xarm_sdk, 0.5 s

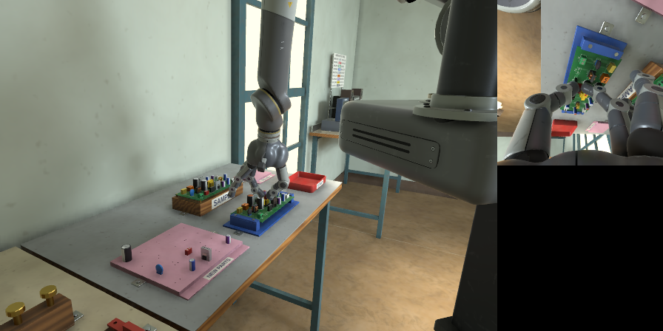R 530 160 92, 25 -6 -97, 52 85 8, 3, tips 0 -14 176, 30 96 176, 0 12 178, -30 96 176. Base. Camera -321 455 419, 93 -26 -26, -27 -96 1
arm.set_servo_cartesian([530.0, 160.3, 91.7, 175.4, 14.1, 147.3])
arm.set_gripper_position(18)
arm.move_thumb(0.0, -14.2, 175.9)
arm.move_index(30.3, 95.8, 175.7)
arm.move_middle(0.0, 12.2, 178.0)
arm.move_ring(-30.3, 95.8, 175.7)
base.move(0.0, 0.0, 0.0)

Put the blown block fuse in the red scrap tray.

arm.set_servo_cartesian([615.5, 85.2, 108.8, 174.6, 12.5, 144.6])
arm.set_gripper_position(0)
arm.move_thumb(0.0, -6.4, 172.8)
arm.move_index(30.3, 95.4, 175.8)
arm.move_middle(0.0, -0.2, 172.8)
arm.move_ring(-30.3, 95.4, 175.9)
base.move(0.2, 0.0, 0.0)
